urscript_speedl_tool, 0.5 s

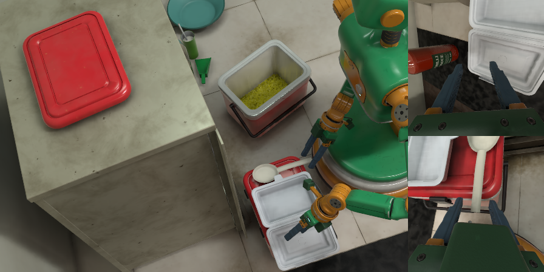R 112 1578 719, -46 77 -43, -31 31 90, 48. L 49 1477 442, -48 87 -13, 74 48 48, 50. Camera 1807, -13 88 46, 99 15 0

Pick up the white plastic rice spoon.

speedl(in_tool([-0.007, -0.002, 0.020, -0.01, 0.00, 0.00]), a=5) # right
rq_move(101) # right
speedl(in_tool([0.000, 0.000, 0.000, 0.00, 0.00, 0.00]), a=5) # left
rq_move(96) # left
